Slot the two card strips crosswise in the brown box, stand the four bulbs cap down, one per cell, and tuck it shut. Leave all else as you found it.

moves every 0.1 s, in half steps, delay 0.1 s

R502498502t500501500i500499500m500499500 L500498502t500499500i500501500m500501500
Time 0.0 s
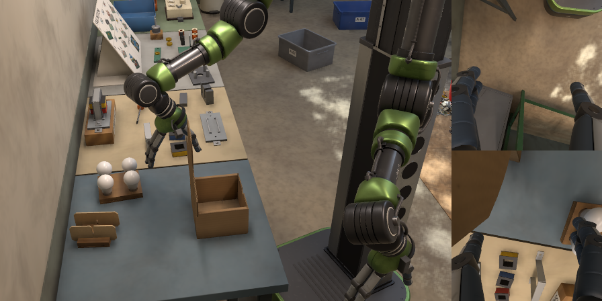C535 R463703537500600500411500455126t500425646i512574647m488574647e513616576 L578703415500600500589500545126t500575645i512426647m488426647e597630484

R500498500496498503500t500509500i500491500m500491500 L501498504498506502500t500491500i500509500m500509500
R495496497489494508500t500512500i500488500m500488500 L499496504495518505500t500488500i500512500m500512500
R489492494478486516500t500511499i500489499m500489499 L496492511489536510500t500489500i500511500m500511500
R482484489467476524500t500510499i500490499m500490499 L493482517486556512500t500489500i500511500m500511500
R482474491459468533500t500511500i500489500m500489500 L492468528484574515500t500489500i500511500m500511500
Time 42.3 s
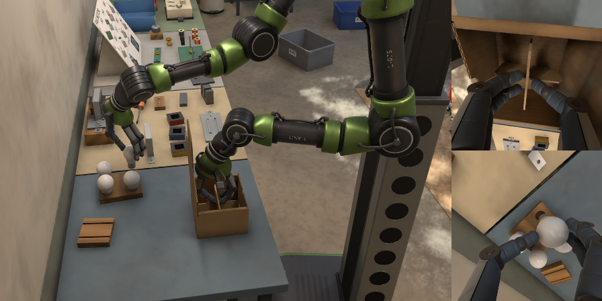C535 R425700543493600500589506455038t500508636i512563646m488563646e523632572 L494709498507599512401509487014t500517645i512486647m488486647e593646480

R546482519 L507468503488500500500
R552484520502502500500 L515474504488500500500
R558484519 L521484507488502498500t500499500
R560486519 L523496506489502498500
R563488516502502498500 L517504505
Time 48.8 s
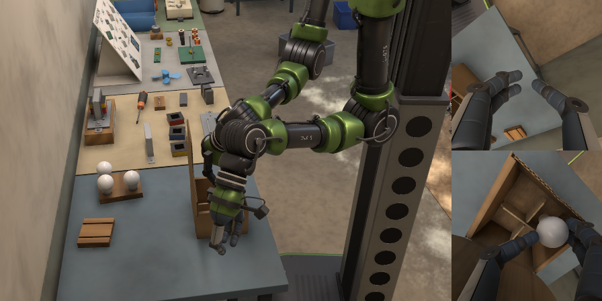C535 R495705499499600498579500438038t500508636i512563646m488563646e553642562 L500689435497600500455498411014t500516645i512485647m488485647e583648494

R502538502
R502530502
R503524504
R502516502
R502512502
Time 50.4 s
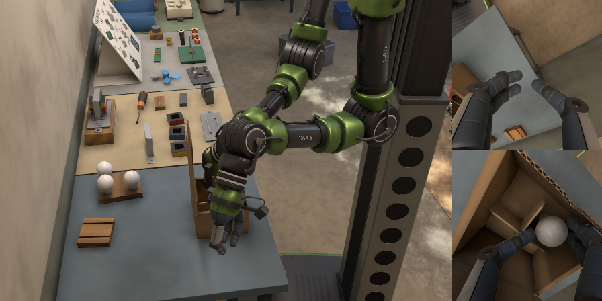C535 R495713498499600498579500438046t500502641i512565646m488565646e553641562 L500689435497600500455498411014t500516645i512485647m488485647e583648494

Ri500500499
Rt500502498i500500499
hold
hold
R500494502i500500501m500501500 L488500504505502503500t500505500i500495500m500495500
R500488502 L469500509511504506500t500513500i500487500m500487500
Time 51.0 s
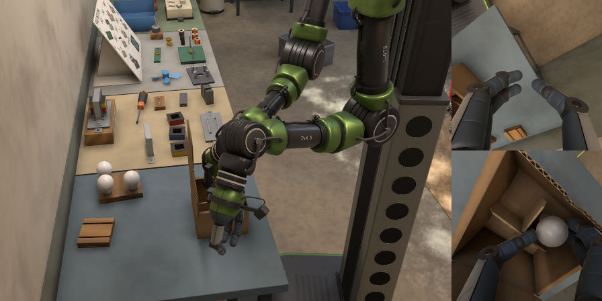C535 R495713499499600498579500438043t500505638i512565646m488564647e553641562 L499689436496600500455498411016t500517645i512484647m488484647e583648494

R500476502 L438502516520510511500t500516500i500484500m500484500
R502462502 L413504526529514514500
R502446502 L393502538531516515500
R503432506498498502500 L380498548531518515500
R502426522497496505500 L375490557526518510500
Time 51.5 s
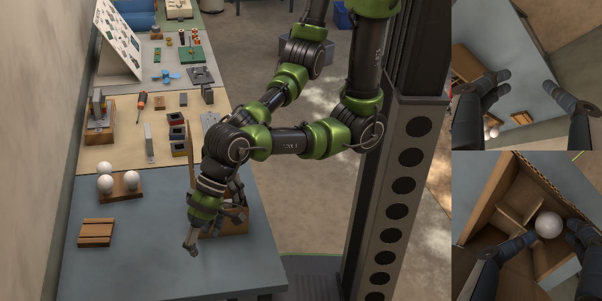C535 R495704499498600498579500439043t500505638i512565646m488565646e553642563 L480690442489597519446510416047t500533645i512468647m488468647e572650487

R501428542497494507500 L375484565519518505500
R494440574497494507500i500501500 L378478574510518498500
R490454601499494504500 L382476584503518495500
R483468622500494502500 L387474591499516494500
R477476633502494500500 L390474597497514492500
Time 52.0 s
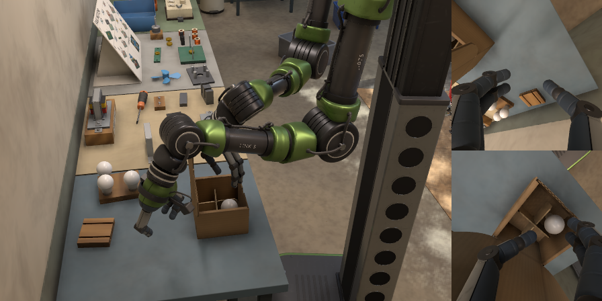C535 R493694512496600496581501442043t500505638i512566646m488565646e559647575 L458687455493596526438516423047t500533645i512468647m488468647e554649480

R471482636504494499500 L395474600493512493500
R468484637504494499500 L397476604491512493500
R463484636504494499500 L402480607489510496500
R463484636504494499500 L405484613489510496500
R463484636504494499500 L409488614488510498500
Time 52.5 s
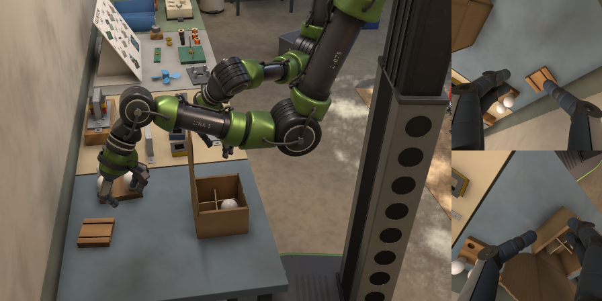C535 R486691538497600498584501445044t500505638i512566646m488565646e565649588 L438683475499598520433515427048t500533645i512468647m488468647e535644482

R466484629502494502500 L412494618488510498500
R473488608502494502500 L414504617486510500500
R481490582 L416514619486510502500
R490494548502498502500 L420528616485510505500
R496496525 L427542611483510507500
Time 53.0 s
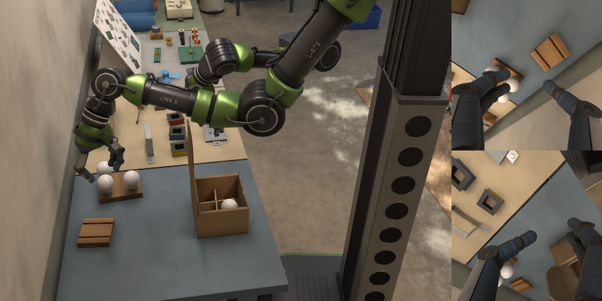C535 R480689559497600499585502448044t500505638i512566646m488565646e570650594 L419685499501600510428507431048t500533645i512468647m488468647e518636491

L437562599481512509500
L451574585481512509500
L468574564485512508500
L481560544489510508500
L492540524
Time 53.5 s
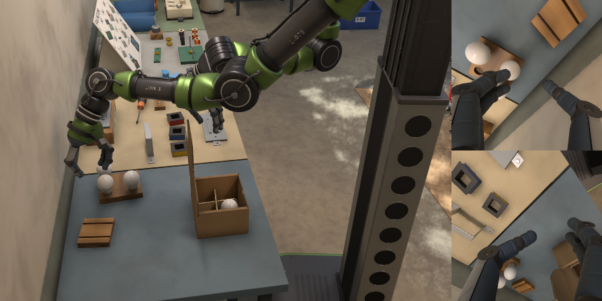C535 R480689560497600499585503448044t500505638i512566646m488565646e571650594 L411698513497600500423497436048t500533645i512468647m488468647e508627501

L498520511497504505500
hold
hold
hold
hold
hold
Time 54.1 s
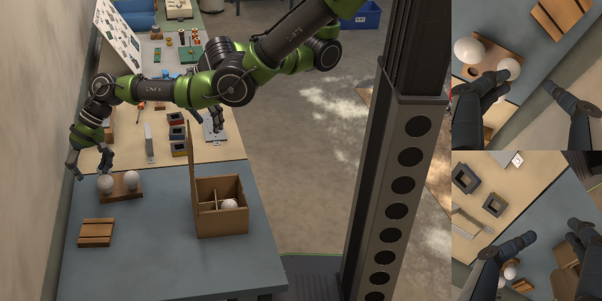C535 R480689559497600499585503448044t500505638i512566646m488565646e571650594 L410700514495600498422495438048t500533645i512468647m488468647e508626502

hold
R502500498 L504498497
hold
hold
L502496498
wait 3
Lt500496502i500492501m500492501
hold
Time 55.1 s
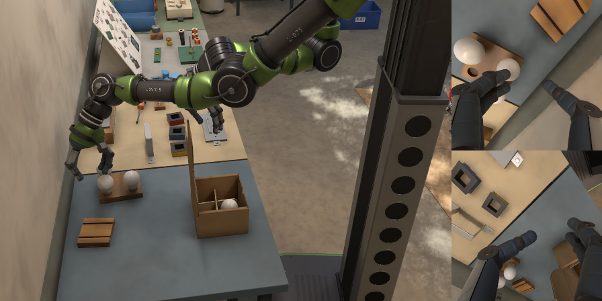C535 R480689559497600499585503448044t500505638i512566646m488565646e570650594 L410700514495600498422495438048t500533645i512468647m488468647e508626502

Lt500495501i500492501m500492501
Lt500493499i500492500m500492500
Lt500492499i500492500m500492500
Lt500493500i500492500m500492500
Lt500494500i500492500m500492500
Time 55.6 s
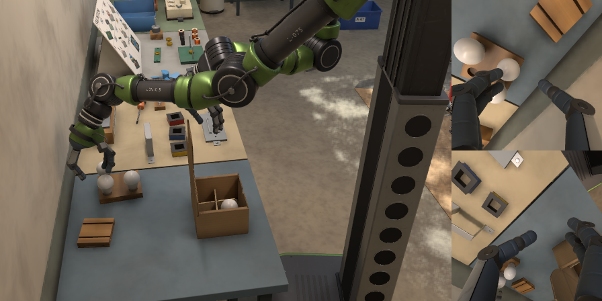C535 R480689559497600499585503448044t500505638i512566646m488565646e570650594 L410700514495600498422495438051t500523646i512455648m488455648e508626502

Lt500493499i500492499m500492499
Lt500493499i500492499m500492499
Lt500493499i500492499m500492499
Lt500493498m500494499
Lt500493499i500495500m500495500
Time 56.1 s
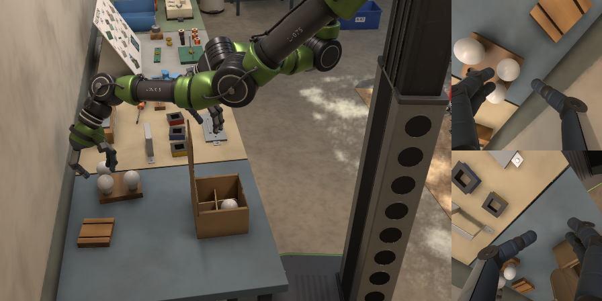C535 R480689559497600499585503448044t500505638i512566646m488565646e570650594 L410700514495600498422495438053t500513645i512443647m488443647e508626502

Lt500493499i500496500
Lt500494499i500496500m500497500
L502500500t500495499i500496500m500497500
L504508499t500497499m500497500
L504516501
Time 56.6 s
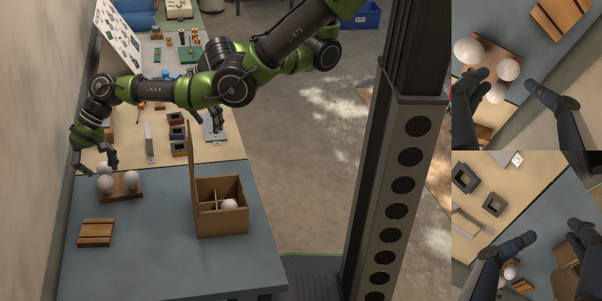C535 R480689559497600499585503448044t500505638i512566646m488565646e570650594 L410700514495600498422495438049t500504643i512437647m488438647e508626502

L504528501500498500500
L502534502m500499500
L502536502
L502536502
L502530500
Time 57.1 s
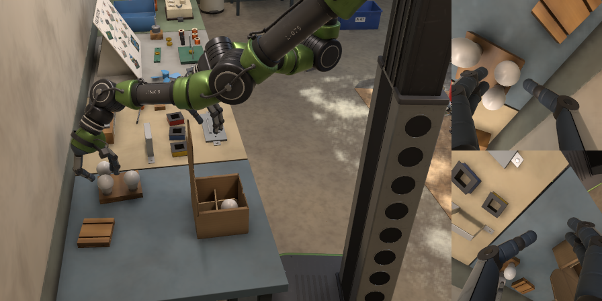C535 R480689559497600499585503448044t500505638i512566646m488565646e570650594 L410706514495600498422495437050t500503643i512436647m488436647e505624503

L504526499
L504518499
L504512499
hold
L504504499
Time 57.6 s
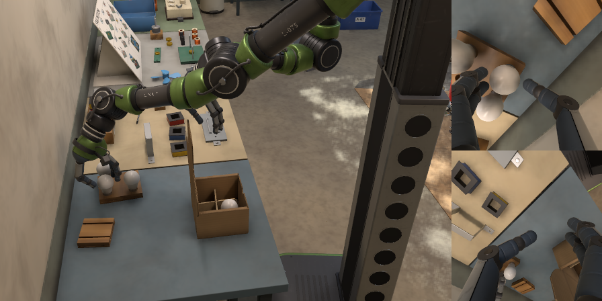C535 R480689559497600499585503448044t500505638i512566646m488565646e570650594 L410711514495600498422495437050t500503643i512436647m488436647e503621504

hold
hold
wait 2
Lt500491495i500504500m500504500
hold
Lt500493495m500504500
